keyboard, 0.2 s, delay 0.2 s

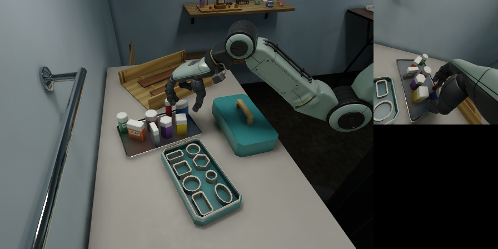R -5 431 574, -7 100 3, -90 -8 44, 55, tips 19 19 148, 30 93 150, 8 93 150, -13 49 80. Base. Camera 553, 0 67 74, 100 0 0

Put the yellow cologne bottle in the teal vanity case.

> a2 s2 e8
